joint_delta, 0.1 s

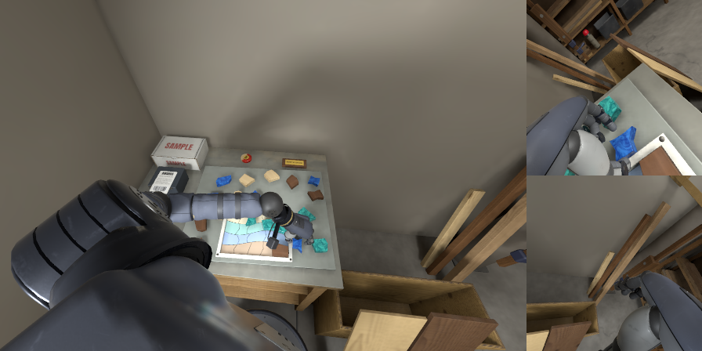R joints 52 73 -25 118 -109 90 -146, 487 -363 438, 0 0 -100, 100 0 0, 96, tips 15 -12 123, 21 106 124, 4 106 125, -13 107 122, -28 104 102. L joints 11 43 -44 108 48 -49 -18, 400 135 47, 0 0 -100, -52 85 0, 26, tips 15 -19 124, 15 -76 125, 6 -44 74, -10 -40 66, -22 -39 59. Torso joints 830. Head 40 50. Camera 109 49 737, 49 41 -77, 64 -77 0

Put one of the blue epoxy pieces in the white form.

L497493495482499514489496t500497500i500503500m500500500r500500500l500500500
